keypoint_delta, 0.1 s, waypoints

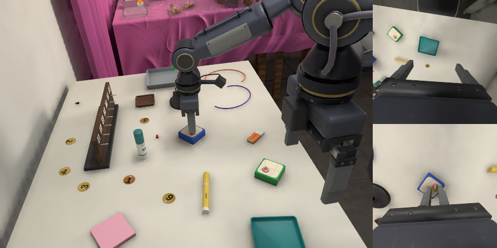R -28 548 728, 0 100 0, 1 0 -100, 17. L 153 329 328, 0 100 0, 14 0 -99, 110. Base. Camera 598, -5 59 80, 100 8 0

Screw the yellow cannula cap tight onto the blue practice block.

R499500500472500484530500514 L501500500499500499499500499 B501500500
